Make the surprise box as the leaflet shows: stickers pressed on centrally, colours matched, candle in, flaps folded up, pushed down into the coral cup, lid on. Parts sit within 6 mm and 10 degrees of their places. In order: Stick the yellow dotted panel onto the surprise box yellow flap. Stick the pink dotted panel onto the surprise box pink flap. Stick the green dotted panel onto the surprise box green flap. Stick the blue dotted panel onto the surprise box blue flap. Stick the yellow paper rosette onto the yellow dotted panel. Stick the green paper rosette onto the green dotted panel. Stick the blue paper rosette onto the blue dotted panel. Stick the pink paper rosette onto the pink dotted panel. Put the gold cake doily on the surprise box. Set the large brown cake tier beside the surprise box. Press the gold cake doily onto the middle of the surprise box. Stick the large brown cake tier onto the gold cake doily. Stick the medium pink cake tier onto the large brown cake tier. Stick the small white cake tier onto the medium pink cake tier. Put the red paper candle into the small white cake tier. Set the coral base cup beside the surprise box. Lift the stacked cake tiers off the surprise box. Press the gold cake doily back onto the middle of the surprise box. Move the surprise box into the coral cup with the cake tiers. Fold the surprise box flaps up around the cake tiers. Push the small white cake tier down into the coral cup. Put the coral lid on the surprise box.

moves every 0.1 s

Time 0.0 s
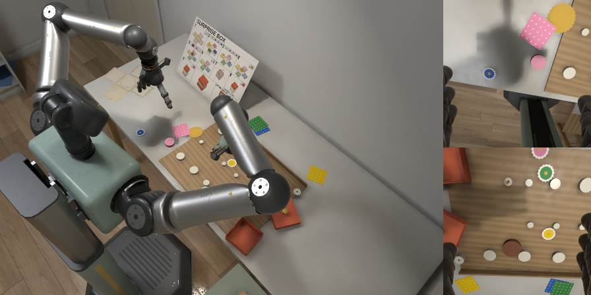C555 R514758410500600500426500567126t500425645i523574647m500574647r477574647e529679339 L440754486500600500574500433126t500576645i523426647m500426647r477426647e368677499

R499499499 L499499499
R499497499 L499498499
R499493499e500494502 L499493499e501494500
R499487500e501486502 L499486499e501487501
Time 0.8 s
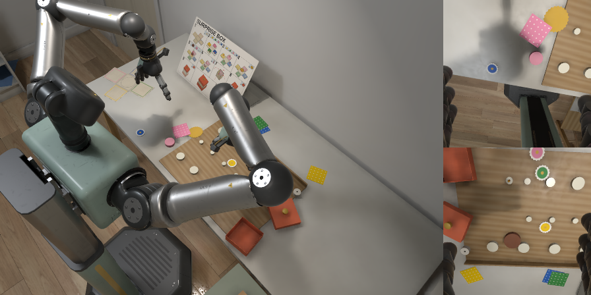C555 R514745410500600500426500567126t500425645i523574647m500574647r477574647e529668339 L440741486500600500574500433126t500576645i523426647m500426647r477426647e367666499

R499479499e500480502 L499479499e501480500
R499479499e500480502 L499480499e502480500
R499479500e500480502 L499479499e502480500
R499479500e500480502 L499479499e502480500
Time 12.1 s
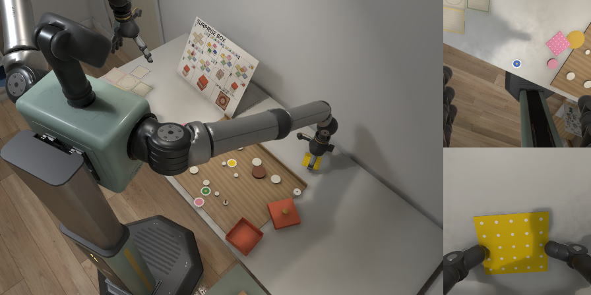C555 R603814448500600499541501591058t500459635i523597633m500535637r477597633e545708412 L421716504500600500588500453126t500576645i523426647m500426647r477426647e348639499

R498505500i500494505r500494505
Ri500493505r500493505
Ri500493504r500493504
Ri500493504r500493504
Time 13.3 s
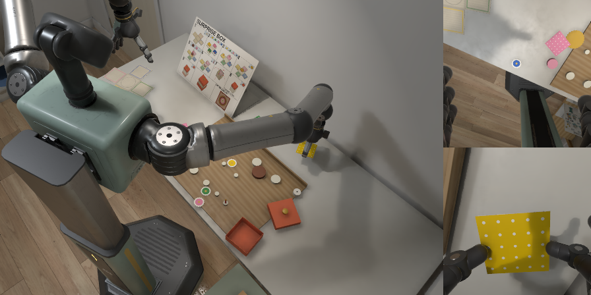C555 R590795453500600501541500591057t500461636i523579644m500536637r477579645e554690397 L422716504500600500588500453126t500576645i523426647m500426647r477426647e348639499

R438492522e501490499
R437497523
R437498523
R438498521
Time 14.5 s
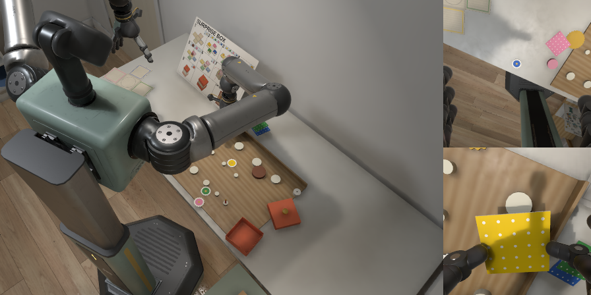C555 R512793482499600500540500591057t500461636i523578645m500536637r477578645e542692422 L422716505500600500588500453126t500576645i523426647m500426647r477426647e348638499

R443498520e470504538
R448498518e470505533
R458498514e474503526
R469499509
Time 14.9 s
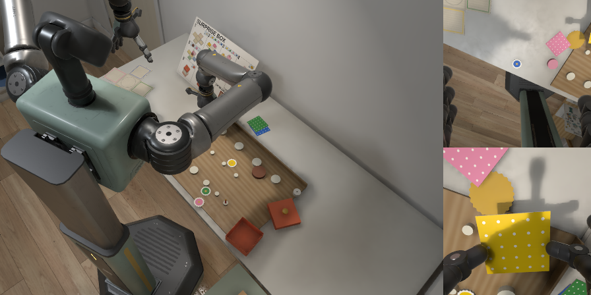C555 R488792491499600500540500592057t500461636i523578645m500536637r477578645e530693436 L421716505500600500588500453126t500576645i523426647m500426647r477426647e348639499

R484499504
hold
hold
hold
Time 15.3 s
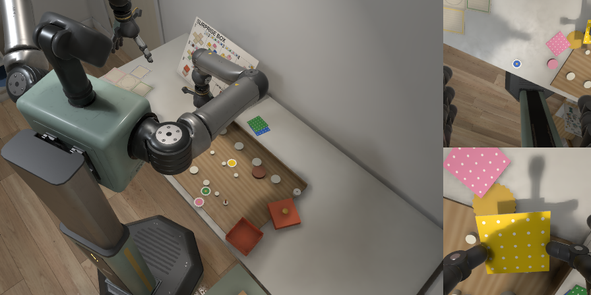C555 R485792492499600500540500591057t500461636i523578645m500536637r477578645e527693438 L421716505500600500588500453126t500576645i523426647m500426647r477426647e348639499

hold
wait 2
R501500499
hold
hold
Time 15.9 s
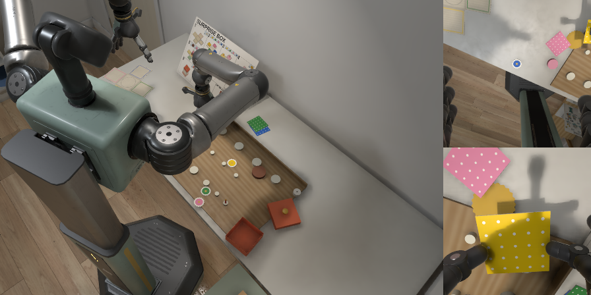C555 R485792492499600500540500592057t500461636i523578645m500536637r477578645e527693438 L421716505500600500588500453126t500576645i523426647m500426647r477426647e348639499

hold
B501503502
R500499499 B502511508
R499499500500500499500 B505522517
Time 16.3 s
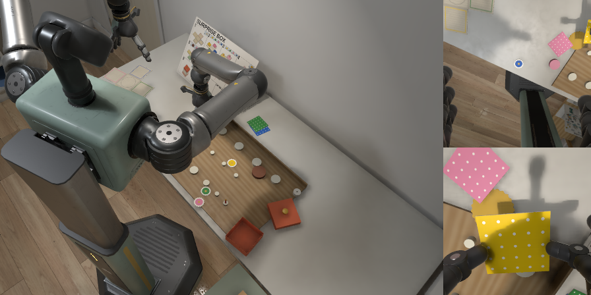C555 R482793494499600501539500592057t500461636i523578645m500536637r477578645e525693441 L418716506500600500589500455126t500576645i523426647m500426647r477426647e346639500

B507533525
B509543533
B509551539
B510557544
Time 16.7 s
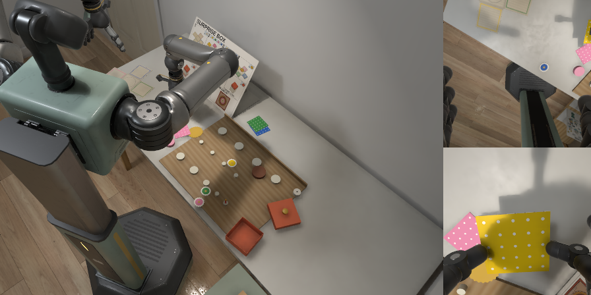C555 R453793515500600500529500596057t500461636i523578645m500536637r477578645e504693463 L388716520500600500594500465126t500576645i523426647m500426647r477426647e320639504

B511561546
B512563548
B511561547
B511559546
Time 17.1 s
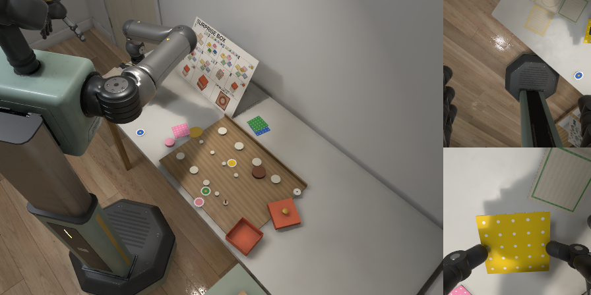C555 R411793536500600500515500599057t500461636i523578645m500536637r477578645e470693492 L346716531500600500598500478126t500576645i523426647m500426647r477426647e282639506

B510553541
B509548537
B507538530
B505527521
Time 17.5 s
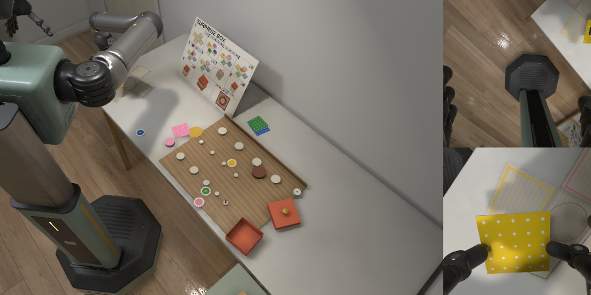C555 R380792547500600500504500600057t500461636i523578645m500536637r477578645e441693511 L315716536501600500599499489126t500576645i523426647m500426647r477426647e252639504

B504516513
B502506505
hold
hold
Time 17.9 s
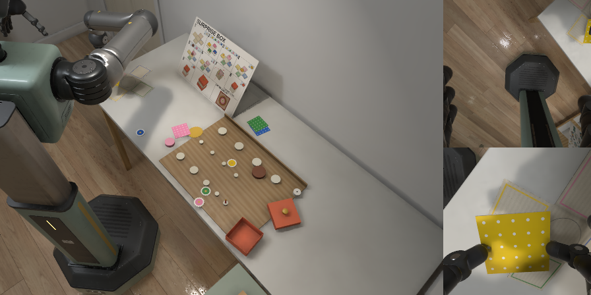C555 R376792548500600500503500600057t500461636i523578645m500536637r477578645e435693514 L312716536500600500599500490126t500576645i523426647m500426647r477426647e247639503

hold
hold
hold
hold
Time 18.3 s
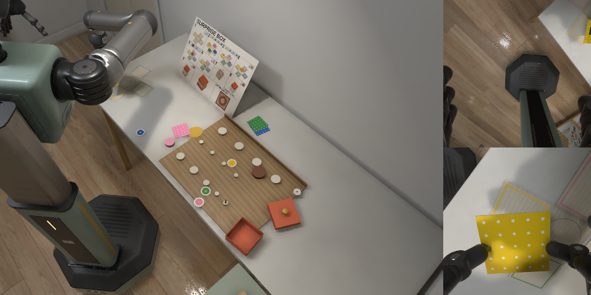C555 R376792548500600500503500600057t500461636i523578645m500536637r477578645e435693514 L312716536501600500599499490126t500576645i523426647m500426647r477426647e246639503

hold
hold
R500504499500490500500
R498510499500479500500t500506498m500492498
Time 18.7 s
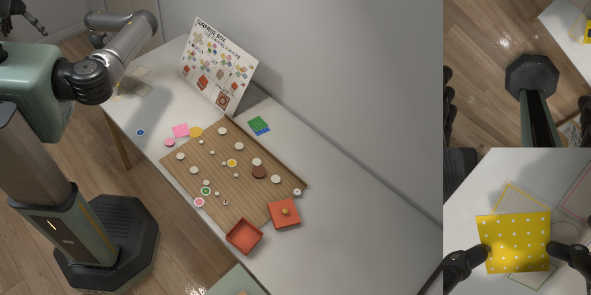C555 R376794548500600500492500600057t500461636i523578645m500536637r477578645e434693514 L312716536500600500599500490126t500576645i523426647m500426647r477426647e246639503

R497512499500472500500t500505498i500501500m500493498r500501499
R499511500500469500500i500503499m500494498r500503498
R500511499501467500500t500504499i500505498r500505497e494497502
R500511499501467501500i500506497m500495499r500506497e493496503
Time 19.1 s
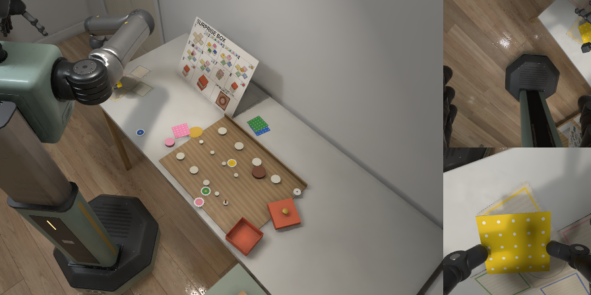C555 R375799548500600500448500585057t500461635i523582643m500537637r477581643e432693515 L312716536500600500599500490126t500576645i523426647m500426647r477426647e246639503

R500510499500467501500i500506497r500506497
R500512499500469500500t500503499i500505497r500506497
R500514499500477500500i500504497
R500516499500486500500i500504498r500504498
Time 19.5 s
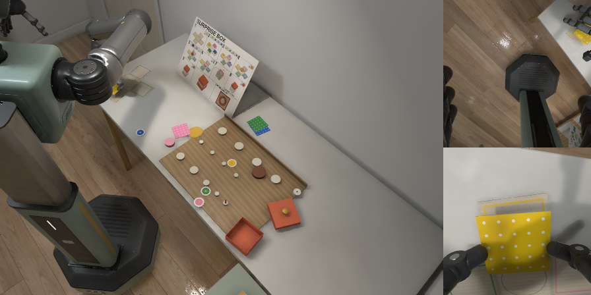C555 R375805548500600500418500558057t500461635i523587640m500537637r477588640e429693516 L312716536500600500599500490126t500576645i523426647m500426647r477426647e246639503

R501510499i500503498m500496499
R501503499501499500500
Ri500501499r500501499
Rr500501499
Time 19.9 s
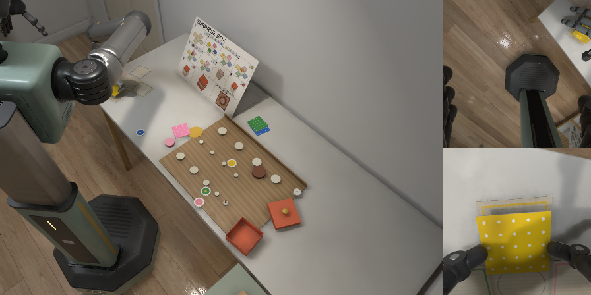C555 R375807548500600500417500556057t500461635i523590639m500537637r477590639e428695516 L312716536500600500599500490126t500576645i523426647m500426647r477426647e246639503

R500500499
R500504499499500501500i500501499
R500509499499500502500
R500510499499500502500
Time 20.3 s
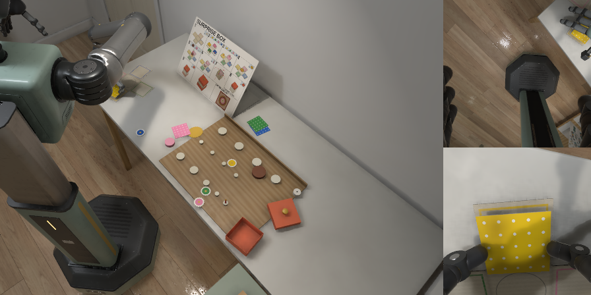C555 R375810548498600499417499556057t500461635i523591638m500537637r477591638e428697516 L312716536500600500599500490126t500576645i523426647m500426647r477426647e246639503

R500509499
R500508499
R500508499
R500507499
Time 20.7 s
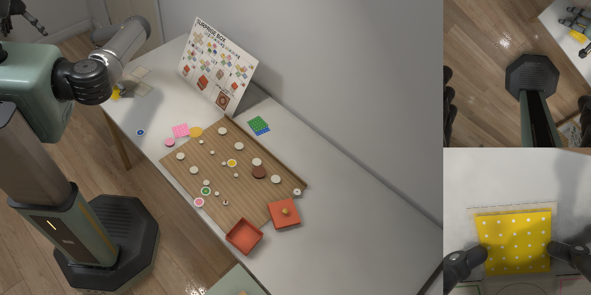C555 R375814548498600499417499556057t500462635i523591638m500537637r477591638e427699516 L312716536500600500599500490126t500576645i523426647m500426647r477426647e246639503

R500506499
hold
hold
hold
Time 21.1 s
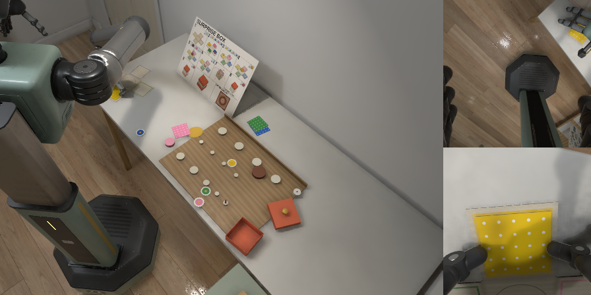C555 R375814548499600499417500556058t500461634i523591638m500537636r477591638e426700516 L312716536500600500599500490126t500576645i523426647m500426647r477426647e246639503

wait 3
R501505499
hold
hold
R500502499t500501501m500498500
R500499499500500500500t500500501m500499500
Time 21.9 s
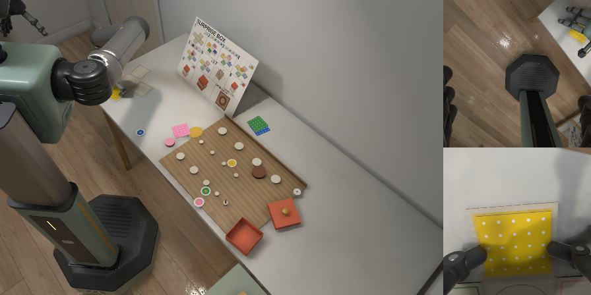C555 R375814548499600499417500556058t500461634i523591638m500537636r477591638e426700516 L312716536500600500599500490126t500576645i523426647m500426647r477426647e246639503

Rt500499501m500501501
R501499499t500500501m500502502
R501498499m500502503
R501496499t500499502m500503503
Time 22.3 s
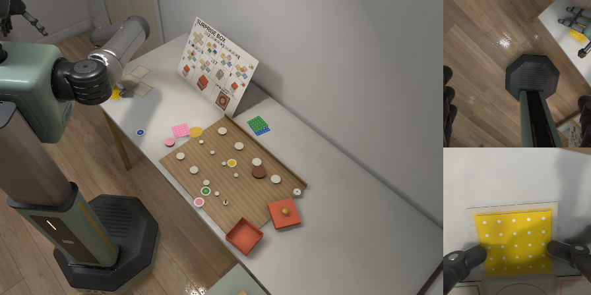C555 R375814548499600499417500556059t500461635i523591638m500538638r477591638e426700516 L312716536500600500599500490126t500576645i523426647m500426647r477426647e246639503

R501489499t500498503m500503503e501491501
R501481499i500503498r500503498
R500469499i500507495m500500501r500507495
R500462498t500500501i500508495r500509494
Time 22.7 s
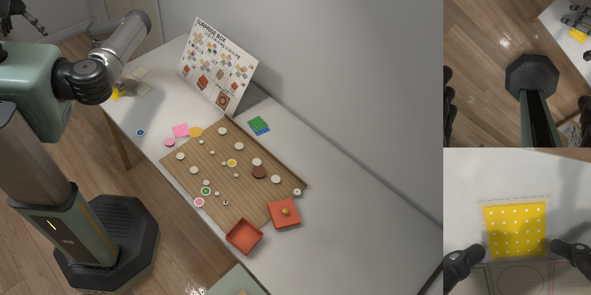C555 R374804548499600499417499556064t500458638i523595635m500540640r477594635e428694516 L312716536500600500599500490126t500576645i523426647m500426647r477426647e246639503

R501463499i500507495m500499500r500508494
R501471499i500505496r500506496
R500484499t500501500i500503497
R501495499r500503497
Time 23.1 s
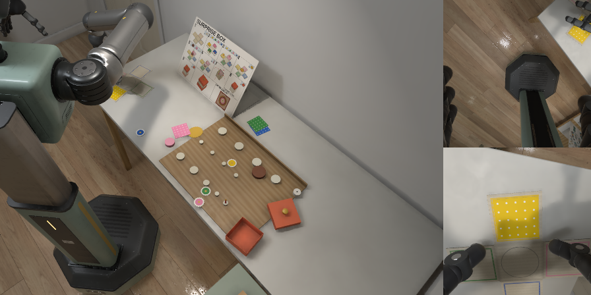C555 R375794548499600499417500556063t500458638i523599633m500540640r477601631e431687516 L312716536500600500599500490126t500576645i523426647m500426647r477426647e246639503

Rr500502498
hold
R502500497t500502498m500498498
R513500489t500505493m500495493e511496497
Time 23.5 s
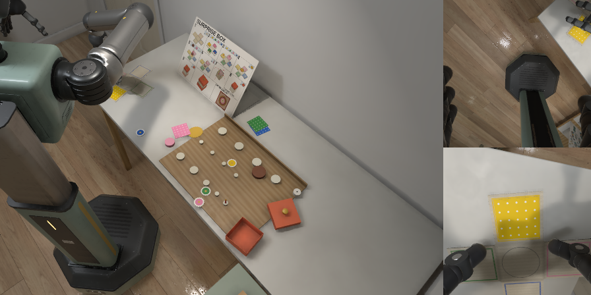C555 R375794548499600498417500556061t500460638i523599632m500538639r477602629e432687516 L312716536500600500599500490126t500576645i523426647m500426647r477426647e246639503

R528499480t500505494m500495493
R543499471500502500500t500504495m500496493
R552500464500503499500t500502497m500496495
R556500461500503499500m500497497e551495472
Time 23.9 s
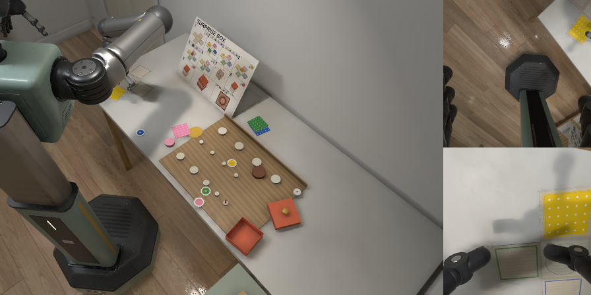C555 R394794534499600499419500558049t500465631i523599632m500532631r477602629e449685508 L312716536500600500599500490126t500576645i523426647m500426647r477426647e246639503

R557500461499504499500t500501498
R558500459499504499500t500502498m500499500
R556500460499504499500t500501502m500498500
R556500460499504499500t500504502i500501499m500491498r500496503e542497453 Le502500501
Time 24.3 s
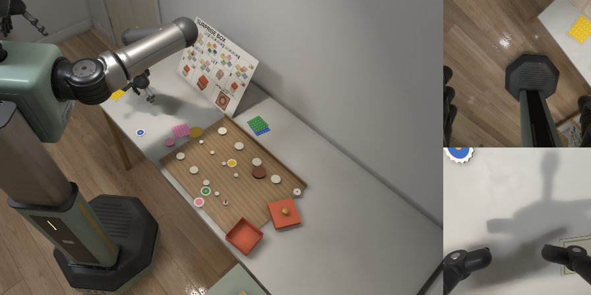C555 R416794519500600498422501562046t500466629i523599632m500531630r477602629e472684491 L312716536500600500599500490126t500576645i523426647m500426647r477426647e246639503

R557500460499504498500t500501500i500504497m500499500r500501500
R556500460499504498500t500503498i500503497m500496499r500499501
R557501459499504499500t500500498m500504501r500502498e533508431
R555503460499504499500i500502498r500501499e526512430
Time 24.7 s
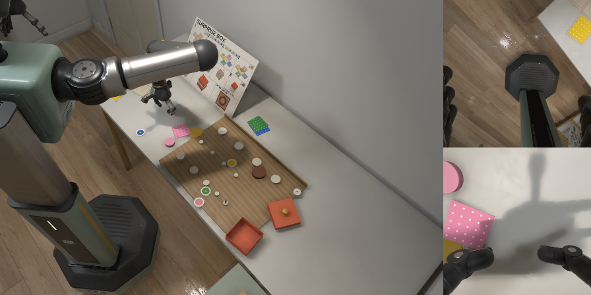C555 R441794502501600497426503567040t500469629i523601630m500527630r477602630e489685463 L312716536500600500599500490126t500576645i523426647m500426647r477426647e246638503

R553509461499504499500t500499500e518509435
R544519467499503499500e509508452
R533526476e503508471
R522527484
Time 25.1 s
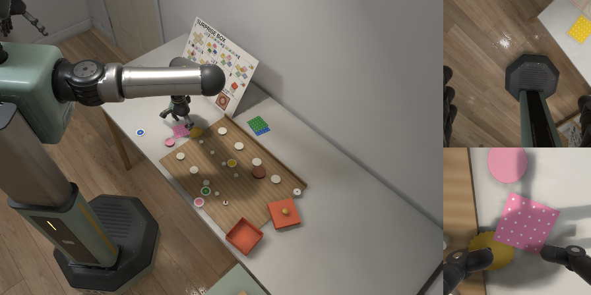C555 R462803486501600495429504570044t500468629i523602629m500530630r477602629e494689440 L313716536500600500599500490126t500576645i523426647m500426647r477426647e246639503

R512522491
R505512495
hold
hold
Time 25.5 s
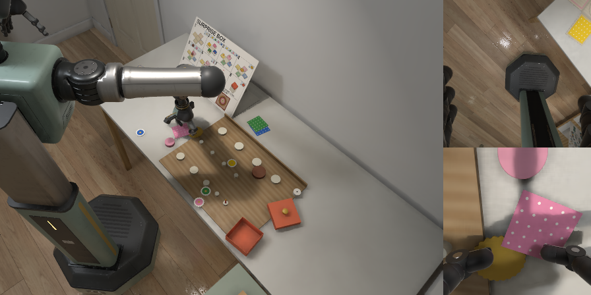C555 R464808485502600496429504570044t500468629i523602629m500530630r477602629e494690439 L312716536500600500599500490126t500576645i523426647m500426647r477426647e246639503

hold
hold
hold
R498499500
R497499500
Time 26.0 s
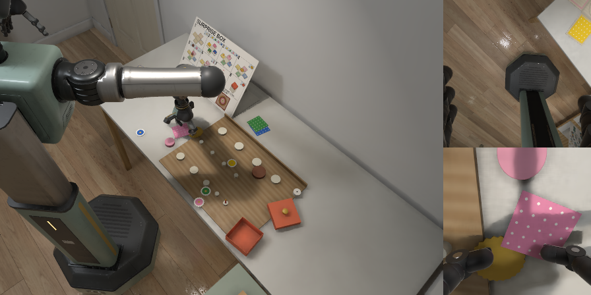C555 R464808485502600496429504570044t500468629i523602629m500530630r477602629e494690439 L312716536500600500599500490126t500576645i523426647m500426647r477426647e246639503

hold
hold
hold
R496505498501501498500
R494510497501501497500
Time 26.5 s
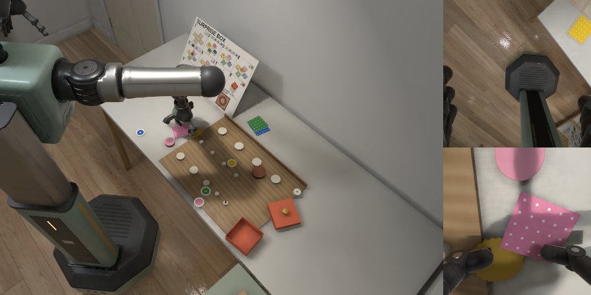C555 R463809485503600496429505571044t500468629i523602629m500530630r477602629e494690440 L312716536500600500599500490126t500576645i523426647m500426647r477426647e246639503

R495511498
R497509498
R498507499
R499505499
